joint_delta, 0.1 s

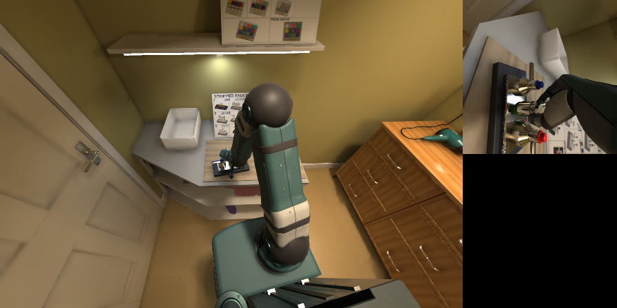R joints -8 31 134 -31 -42, 533 52 106, 31 -37 -88, 77 64 0, 12, tips 15 28 124, 15 65 126, 7 44 74. Torso joints 655. Base. Head -12 52. Camera 14 157 821, 61 -13 -78, -21 -98 0

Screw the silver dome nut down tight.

R507494483551582488t501513497i502487496m500500497 B500500500
